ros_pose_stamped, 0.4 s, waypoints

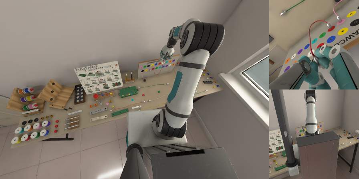R 656 -158 304, 10 1 -100, 99 13 10, 25, tips 0 28 100, 15 -5 146, 11 12 147, -10 13 147, -15 -5 146. Base. Camera 8 180 917, 48 -4 -88, -8 -100 0
pose: {position: {x: 0.6556, y: -0.1578, z: 0.3044}, orientation: {x: 0.657, y: 0.753, z: 0.037, w: 0.032}}
gripper: {position: 0.0246}
thumb: {thumb_x: 0.0000, thumb_y: 0.0280, thumb_z: 0.1003}
index: {index_x: 0.0155, index_y: -0.0049, index_z: 0.1463}
middle: {middle_x: 0.0110, middle_y: 0.0123, middle_z: 0.1466}
ring: {ring_x: -0.0103, ring_y: 0.0127, ring_z: 0.1466}
little: {little_x: -0.0154, little_y: -0.0052, little_z: 0.1462}
base: {forward: 0.0000, left: 0.0000, turn_left: 0.000}

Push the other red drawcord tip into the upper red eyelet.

pose: {position: {x: 0.6534, y: -0.1603, z: 0.3009}, orientation: {x: 0.637, y: 0.769, z: 0.040, w: 0.034}}
gripper: {position: 0.0094}
thumb: {thumb_x: 0.0000, thumb_y: 0.0279, thumb_z: 0.1008}
index: {index_x: 0.0161, index_y: -0.0048, index_z: 0.1460}
middle: {middle_x: 0.0009, middle_y: 0.0114, middle_z: 0.1429}
ring: {ring_x: -0.0002, ring_y: 0.0117, ring_z: 0.1429}
little: {little_x: -0.0153, little_y: -0.0053, little_z: 0.1462}
base: {forward: -0.0001, left: 0.0006, turn_left: 0.000}
